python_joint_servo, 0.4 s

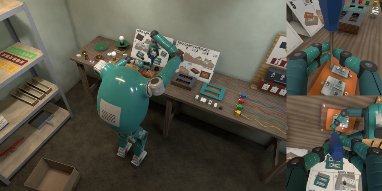R joints 110 31 -65 77 95 -100 -32, 501 25 1035, 0 3 -100, -24 97 3, 14, tips 0 -14 145, 12 18 146, -12 15 146. L joints 34 34 -17 113 75 -51 57, 492 30 914, 37 -87 -33, -92 -39 -1, 2, tips 0 6 144, 12 -11 147, -12 -14 147. Torso joints 449. Base. Camera -874 -666 2171, 59 34 -73, 50 -87 0
right.servo_j([1.928, 0.542, -1.126, 1.350, 1.663, -1.741, -0.567])
right.gripper.move(0.014)
right.move_thumb(0.000, -0.014, 0.145)
right.move_index(0.012, 0.018, 0.146)
right.move_middle(-0.012, 0.015, 0.146)
left.servo_j([0.594, 0.599, -0.304, 1.976, 1.306, -0.890, 0.991])
left.gripper.move(0.002)
left.move_thumb(0.000, 0.006, 0.144)
left.move_index(0.012, -0.011, 0.147)
left.move_middle(-0.012, -0.014, 0.147)
torso.move(0.449)
base.move(0.000, 0.000, 0.000)

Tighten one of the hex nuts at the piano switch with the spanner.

right.servo_j([1.937, 0.549, -1.147, 1.359, 1.672, -1.723, -0.354])
right.gripper.move(0.000)
right.move_thumb(0.000, -0.003, 0.140)
right.move_index(0.012, 0.004, 0.142)
right.move_middle(-0.012, 0.010, 0.144)
left.servo_j([0.590, 0.601, -0.303, 1.984, 1.306, -0.892, 0.995])
left.gripper.move(0.000)
left.move_thumb(0.000, 0.003, 0.143)
left.move_index(0.012, -0.005, 0.145)
left.move_middle(-0.012, -0.008, 0.145)
